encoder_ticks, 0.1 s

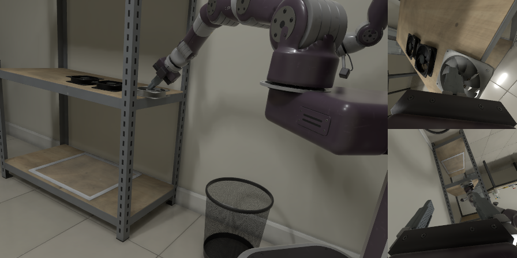R joints -2 0 27 133 -54 -44 27, 424 -52 774, 61 58 -54, -63 77 12, 94. L joints 8 70 5 48 124 -28 2, 733 368 637, 54 46 -70, -35 -64 -69, 0. Torso joints 430. Camera -407 522 794, 92 -28 -27, -26 -96 11
2029,2049,2355,3564,1434,1544,2354,94,2138,2848,2102,2595,3463,1733,2066,0,430

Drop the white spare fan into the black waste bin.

2030,2048,2355,3565,1433,1544,2355,94,2137,2825,2113,2608,3444,1735,2084,0,430
